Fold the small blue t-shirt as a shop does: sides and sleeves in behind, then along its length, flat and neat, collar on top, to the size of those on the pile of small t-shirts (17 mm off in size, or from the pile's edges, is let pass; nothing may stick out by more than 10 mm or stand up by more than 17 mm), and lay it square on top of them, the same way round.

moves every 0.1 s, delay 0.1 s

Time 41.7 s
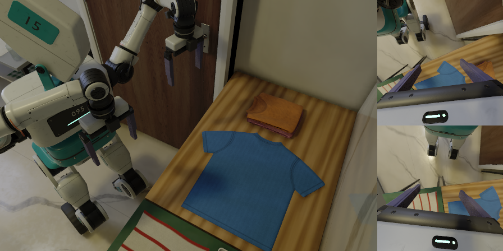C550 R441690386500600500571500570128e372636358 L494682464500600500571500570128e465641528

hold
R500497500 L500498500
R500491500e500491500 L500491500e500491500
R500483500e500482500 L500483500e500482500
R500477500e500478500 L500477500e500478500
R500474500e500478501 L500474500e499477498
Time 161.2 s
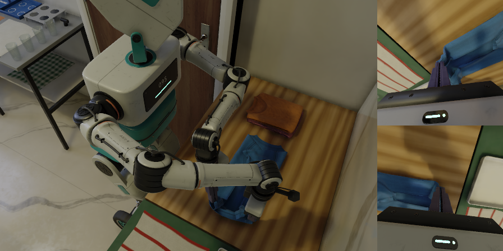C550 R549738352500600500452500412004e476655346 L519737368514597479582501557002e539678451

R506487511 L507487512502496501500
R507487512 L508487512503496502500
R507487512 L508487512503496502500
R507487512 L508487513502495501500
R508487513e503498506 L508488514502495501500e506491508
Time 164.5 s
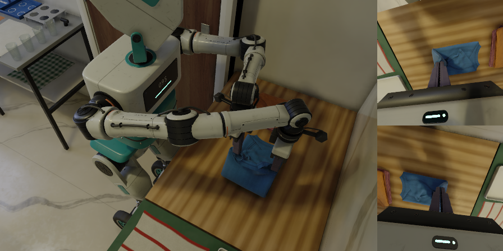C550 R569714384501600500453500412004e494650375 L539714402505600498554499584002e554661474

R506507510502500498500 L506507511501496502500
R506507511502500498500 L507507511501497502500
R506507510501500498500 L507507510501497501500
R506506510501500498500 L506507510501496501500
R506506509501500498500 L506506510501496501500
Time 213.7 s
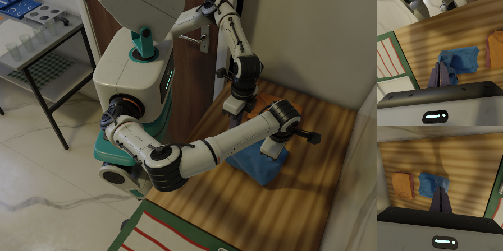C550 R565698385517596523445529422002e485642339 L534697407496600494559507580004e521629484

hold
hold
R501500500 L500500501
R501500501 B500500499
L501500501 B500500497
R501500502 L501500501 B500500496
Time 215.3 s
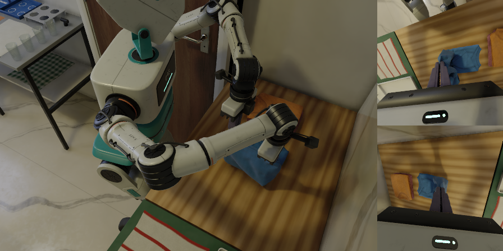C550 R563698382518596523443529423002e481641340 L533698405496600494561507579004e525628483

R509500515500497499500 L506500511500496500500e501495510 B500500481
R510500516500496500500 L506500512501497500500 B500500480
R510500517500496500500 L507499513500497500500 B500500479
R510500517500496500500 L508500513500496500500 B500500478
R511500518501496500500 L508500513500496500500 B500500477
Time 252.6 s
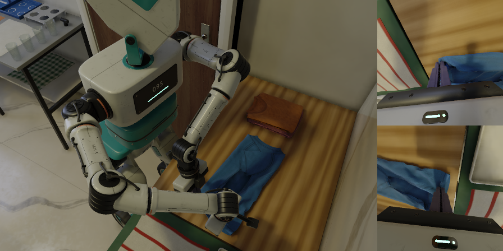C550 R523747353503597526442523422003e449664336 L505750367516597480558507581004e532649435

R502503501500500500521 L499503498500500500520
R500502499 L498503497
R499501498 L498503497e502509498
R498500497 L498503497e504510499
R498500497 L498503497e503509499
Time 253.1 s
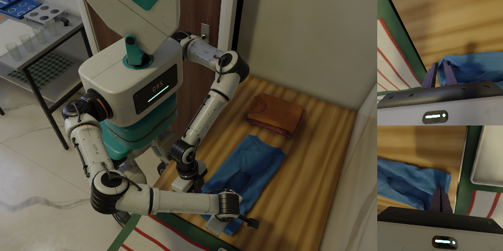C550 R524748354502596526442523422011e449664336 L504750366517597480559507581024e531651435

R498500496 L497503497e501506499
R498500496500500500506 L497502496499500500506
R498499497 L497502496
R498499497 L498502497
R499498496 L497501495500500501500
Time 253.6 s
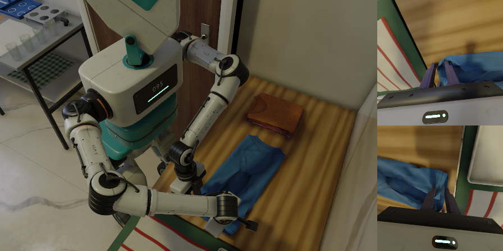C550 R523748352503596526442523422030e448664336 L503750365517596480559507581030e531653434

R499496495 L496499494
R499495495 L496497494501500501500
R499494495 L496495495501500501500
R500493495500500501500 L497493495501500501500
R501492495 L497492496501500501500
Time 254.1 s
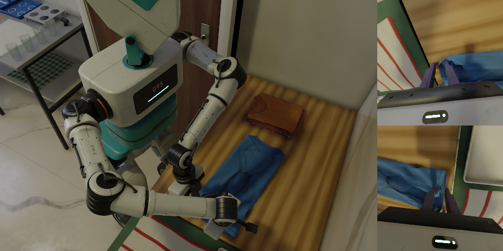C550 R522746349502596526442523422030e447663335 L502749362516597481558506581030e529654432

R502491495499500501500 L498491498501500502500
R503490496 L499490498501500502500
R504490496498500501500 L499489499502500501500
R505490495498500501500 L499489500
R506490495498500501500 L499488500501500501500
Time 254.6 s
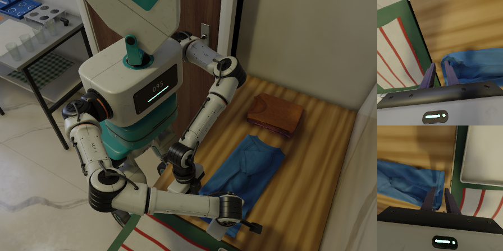C550 R523741347501597525442521422030e449661336 L501744361513598483558506581030e529653432

R507490496497500501500 L500488501501500501500
R508491496497500502500 L501489502
R507492496497500502500 L501489502501500500500
R506494497497500501500 L501492502
R505496498498500501500 L500495501
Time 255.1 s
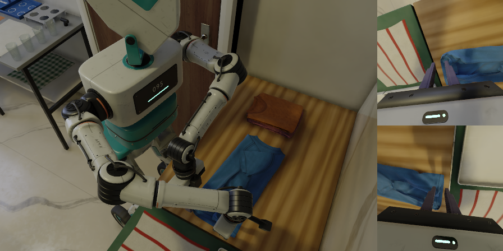C550 R527735344498598520441515421030e454659340 L500737362512598486559505581030e530651433

R503498499499500501500 L500498501
hold
L500500500
hold
L500500500
L502501501502500501500
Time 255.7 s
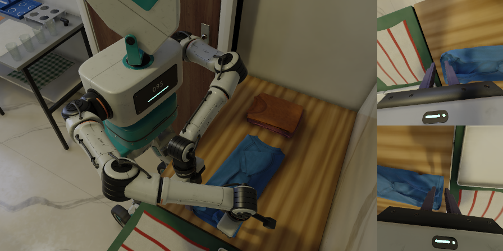C550 R528734344497598518441513420030e456658341 L501736362512598486558504581030e530650434

L505503503504500502500
L508506504505499503500
L510508505506498504503e503508499
L511508505507499504500e502509499
L510509504506499503500e501510498
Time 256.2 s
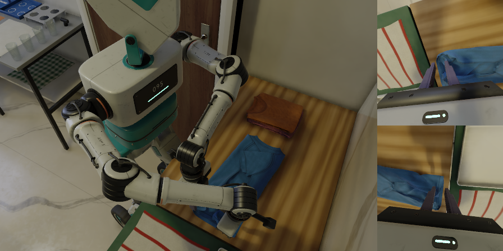C550 R528734344497598518441513420030e456658341 L504738364507600495557500582031e531653433

L508510504505499503500
L507510504504500502500
L506510503503500501500
L505510502502499501500
L503510501
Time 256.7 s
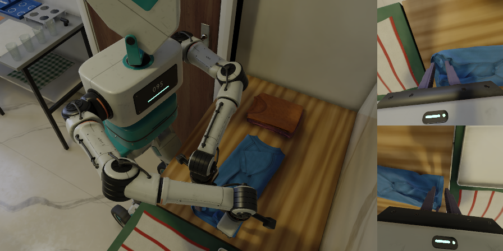C550 R528734344497598518441513420030e456658341 L509744366503600503556496583033e532659432

L503510501501500500500
L502510501
L501510500
L500508500
L500505500
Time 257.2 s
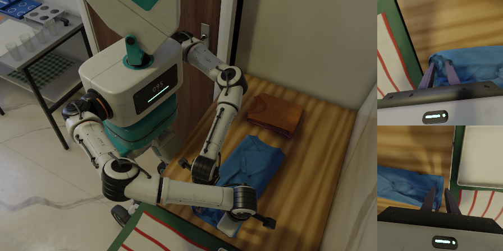C550 R528734344497598518441513420030e456658341 L510749366503600504556495583033e532663432

hold
hold
L500500500500500500494
hold
hold
hold
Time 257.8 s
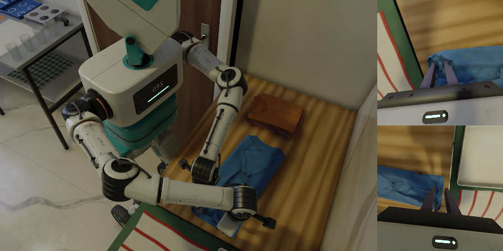C550 R528734344497598518441513420030e456658341 L510750366503600504556495583027e532663432

L500500500500500500494
L500500501
L500500501500500500493
L501500501
L501501501500500500495
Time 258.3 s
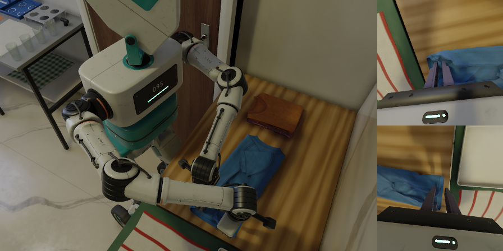C550 R528734344497598518441513420030e456658341 L510750367503600504556495583014e532663432

L501501501
L501500502500500500497
L501500502
L501500501
L501501501
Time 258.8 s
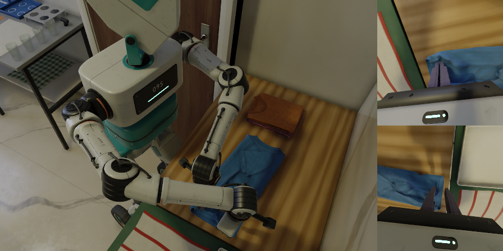C550 R528734344497598518441513420030e456658341 L510750367503600504556495583003e533663432

L501501501
L501500501
hold
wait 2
L499499500
L499497499
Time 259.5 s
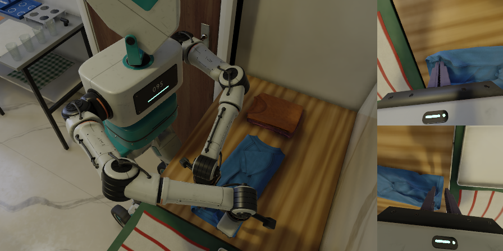C550 R528734344497598518441513420030e456658341 L511750368503600504556495583003e534663433

L500495497
L500494496499500500500
L499495496498500499500
L500495495
L500496494498500498500
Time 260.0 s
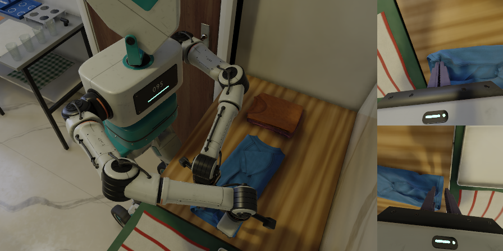C550 R528734344497598518441513420030e456658341 L510748366503600503556496583003e533662433

L499498494497500498500
L499499494497500498500
L499500494497500498500e496495498
L499501495497500498500
L499502495
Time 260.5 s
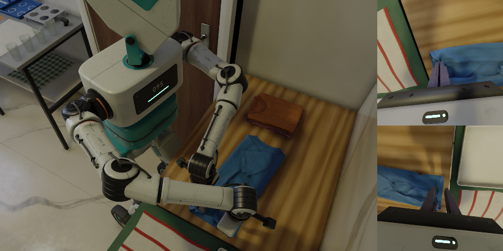C550 R528734344497598518441513420030e456658341 L510747363507600498556498583003e531660432

L500503495498500499500
L499504497
L499503498
hold
L500501499
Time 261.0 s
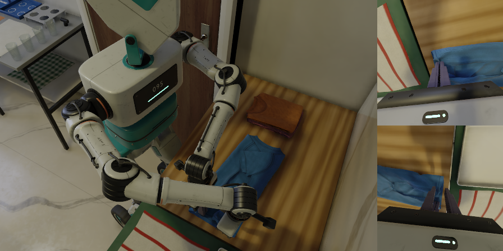C550 R528734344497598518441513420030e456658341 L509748361508600495556499583003e530661431

hold
hold
hold
R500500500499500500500 L499500499500500500519
R500501500499499500503 L498500498
R501502501499498500500 L498500497499500499500
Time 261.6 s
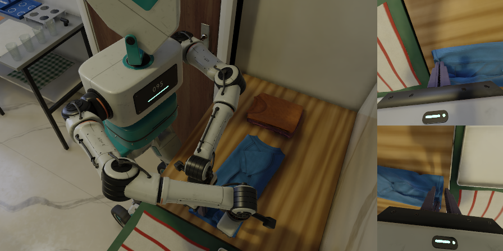C550 R528734344497598517441512420030e456658341 L509748360508600495556499583003e530661431

R502502502498498500500 L499500497
R502503502497498500500 L499500497
R502503502497498500500 L498500497500500500515
R501503502498498500500 L498500497
R501503501498499500500 L499499498499500500500
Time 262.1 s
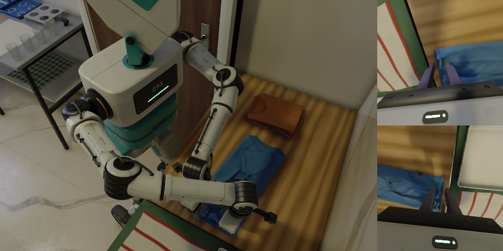C550 R529736345496599513444509417033e458658342 L508748359509599495556499583037e528661430

R501504501498499500500 L498497498499500501500
R501504502498498500504 L498495498499500501500
R501505501498498500500 L498494498499500501500
R501505501498499500500 L497494499499499501500
R501505501498499500500 L497494500
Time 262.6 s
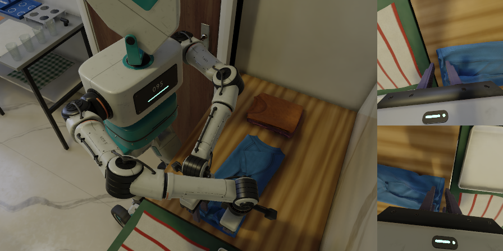C550 R530738345496599509447505415033e458658343 L507746358508599493556502583037e528661430

R501504501 L497494501
R501505501499499500500 L497494502501499500500
R501505500 L497495503502499500500
R500505501 L497496504502499500500e499503498
R500505500 L496497505503499500500e501507500
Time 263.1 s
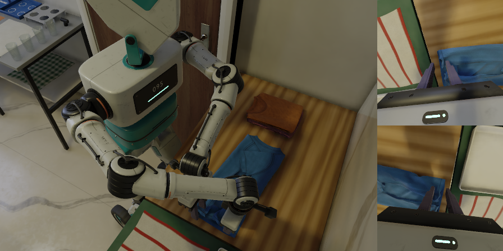C550 R530741346496600507448504415037e459659343 L505743359508600494554500584037e528659430

R500505500499499500500 L497499506503499500500e500506499
R501504500 L497501505502499500500e500504499
R501503501 L497502504502500500500e500506499
R500502500 L499502503e501506499
L499501501501500500500e500503500
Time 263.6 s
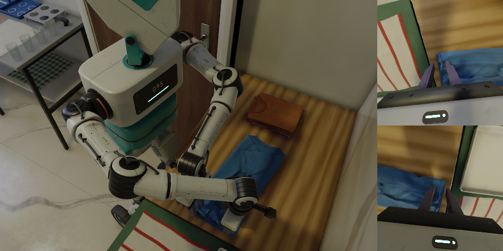C550 R530743346496600506449503414037e460660344 L504743361508600499553497584037e528662430

L500500501e500502500
hold
hold
hold
hold
Le501503500
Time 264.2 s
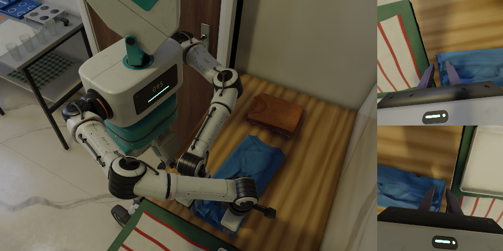C550 R530743346496600506449503414037e460660344 L504743362508600499553496585037e528663430

Le503511500
Le505519501
Le504523500
R500502500 L500501500e502519500
R499505501501501499500 L501505499e500514499
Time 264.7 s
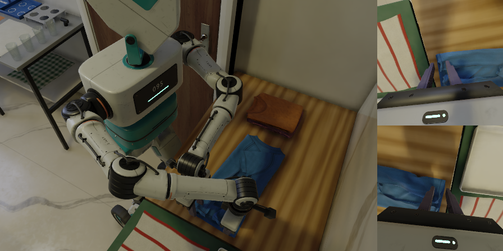C550 R530743346496600506449503414037e460660344 L504743362508600500553496585037e530670430

R499508501501501498500e497503497 L501508499501499500500e498511499
R499508500501500497500e495498496 L501508500502499501500
R498508501e495500496 L501508500
R499508501501500498500 L501509499501500501500
R499509501 L501509500
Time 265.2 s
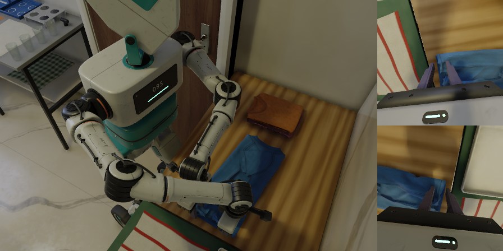C550 R530747347499600508449506414037e458660342 L504747361507600502553495585037e529675429

R499507500500501499500 L501507500
R500506500 L501505500500500500500
R500505500 L500505500
R500504500 L500505500
R500502500
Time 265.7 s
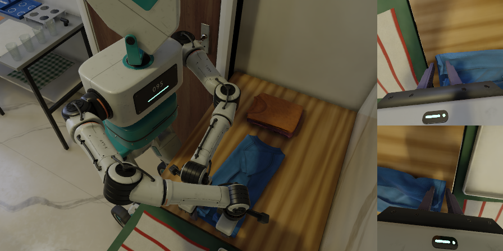C550 R529751347500600508448507415037e457662341 L505751361506600502553495585037e529678429

hold
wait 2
R500501500 L499502500
R500502500
R500502500 L500502500
R500502500 L500503500
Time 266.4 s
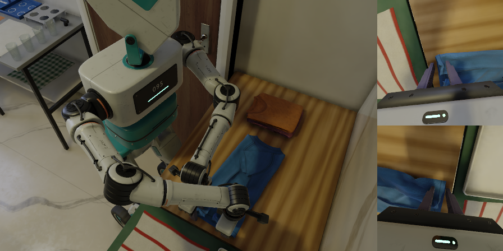C550 R529752347500600508448507415037e457663341 L505751361506600502553495585037e529678429

hold
R500503500 L500503500
L500504500
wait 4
R500503500501499500494 L500504500500500501495
L500504500501500501500
R501503501502499500490 L500504501501500500490
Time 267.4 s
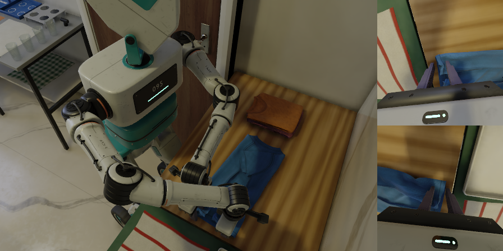C550 R529752347501600508448507415037e457663341 L505751361506600503553494585037e528678429

R501503502 L501504502501501500500
R502503503502500499490 L501504502501501500485
R502503504502500499494 L501504501501500500500
R502503504502500499490 L501504502501500500493
R502503505502499499500 L502504502501500500500
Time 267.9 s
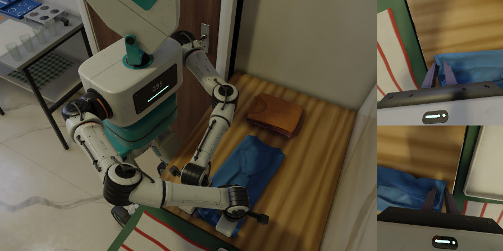C550 R530752347501600510448509415027e457664341 L505751362507600506553492584017e527678428

R502503505503499499490 L501504502501500500495
R502503503502500499493 L502504502
R502503502502500500493 L502504502501500500496
R502503503501500500500 L502503503
L502504503
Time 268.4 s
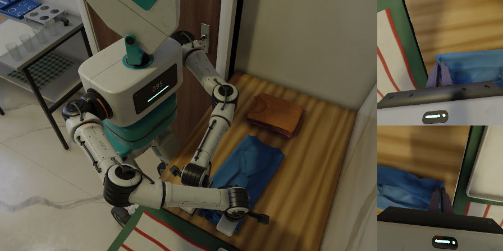C550 R531752349502599513449512415007e457664341 L506751363507600507553490584009e527678428

R501503502 L502504503
R501503503 L502504503
R501503503
R501503502 L502504502
hold
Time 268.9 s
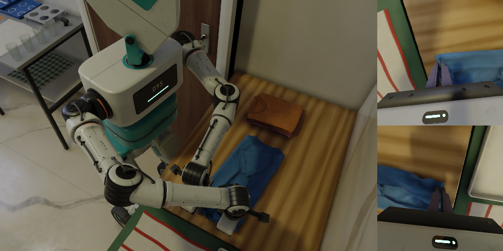C550 R531752350503599513449512415007e457664341 L506751364507600507553490584008e529678429

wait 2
R501502500 L501502501500500500500
R501500500 L501500501
R500498500 L502498501499500500500
R500495500 L501496501498500500495
R500492500 L500493500498500501500
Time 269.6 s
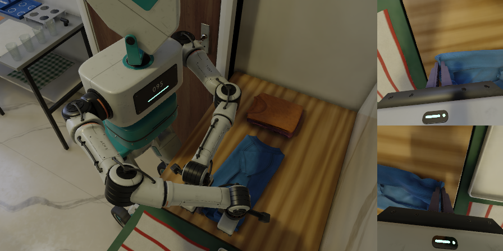C550 R531751350502599513449512415006e457664341 L507751365507600506553491584007e530678430

R500490500 L500490500
R500488500 L501488501498500501500
R501485500500500501500 L501487501497500501500
R501483501 L501485501498500501500
R501483501 L501483502498500501500
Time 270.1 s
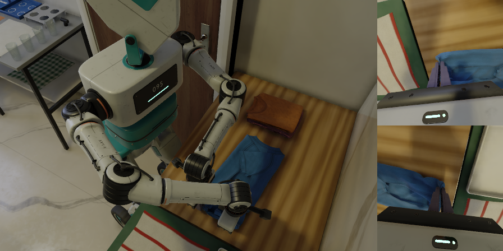C550 R531745350502599513449512415006e457661341 L507745365506600502553496585004e534675432

R501482501499501500500 L501482502498500501500
R502480501 L502481503498500501500
R502480503 L502481503497501502500
R502480503 L502481503
R503481503501501501500 L503481504498500501500e509488509
